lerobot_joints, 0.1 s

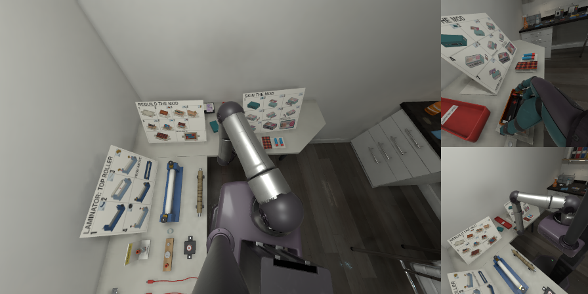R joints -31 88 5 97 64 -65 66, 508 117 865, 75 16 -64, 19 -98 -2, 60, tips 15 -4 125, 15 98 125, 6 44 72, -10 41 62, -21 39 57. Torso joints 908. Base. Camera 5 165 1773, 45 7 -89, 16 -99 0
{"j1.pos": -31.2, "j2.pos": 87.7, "j3.pos": 5.0, "j4.pos": 96.8, "j5.pos": 63.6, "j6.pos": -64.9, "j7.pos": 66.1, "grip.pos": 62, "thumb_x.pos": 14.9, "thumb_y.pos": -4.2, "thumb_z.pos": 124.8, "index_x.pos": 15.0, "index_y.pos": 97.5, "index_z.pos": 125.5, "middle_x.pos": 6.1, "middle_y.pos": 43.9, "middle_z.pos": 71.7, "ring_x.pos": -9.9, "ring_y.pos": 40.6, "ring_z.pos": 61.5, "little_x.pos": -21.3, "little_y.pos": 39.2, "little_z.pos": 56.8, "t1.pos": 907.8, "forward.pos": 0.0, "left.pos": 0.0, "turn_left.pos": 0.0}

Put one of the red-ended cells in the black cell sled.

{"j1.pos": -31.2, "j2.pos": 87.2, "j3.pos": 5.0, "j4.pos": 97.2, "j5.pos": 63.6, "j6.pos": -64.9, "j7.pos": 66.0, "grip.pos": 63, "thumb_x.pos": 15.0, "thumb_y.pos": -3.6, "thumb_z.pos": 124.9, "index_x.pos": 15.1, "index_y.pos": 97.1, "index_z.pos": 125.5, "middle_x.pos": 6.1, "middle_y.pos": 43.6, "middle_z.pos": 73.4, "ring_x.pos": -9.9, "ring_y.pos": 40.7, "ring_z.pos": 63.2, "little_x.pos": -21.3, "little_y.pos": 39.3, "little_z.pos": 59.2, "t1.pos": 907.8, "forward.pos": 0.2, "left.pos": 0.0, "turn_left.pos": 0.0}
